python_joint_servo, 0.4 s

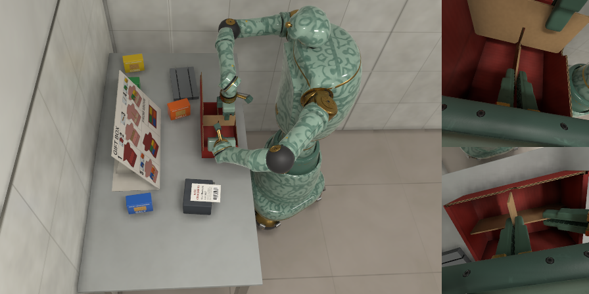R joints 101 -5 -93 87 -119 105 -121, 396 103 982, -2 1 -100, 0 100 1, 2. L joints -61 126 35 110 -20 36 -115, 427 169 921, -1 -78 -62, -100 1 0, 7. Torso joints 308. Base. Camera 563 1187 2352, -8 -56 -83, -100 6 5
right.servo_j([1.771, -0.083, -1.618, 1.526, -2.077, 1.833, -2.111])
right.gripper.move(0.002)
left.servo_j([-1.060, 2.203, 0.605, 1.922, -0.354, 0.623, -1.999])
left.gripper.move(0.007)
torso.move(0.308)
base.move(0.000, 0.000, 0.000)

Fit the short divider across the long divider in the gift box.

right.servo_j([1.754, -0.083, -1.630, 1.530, -2.086, 1.817, -2.099])
right.gripper.move(0.000)
left.gripper.move(0.008)
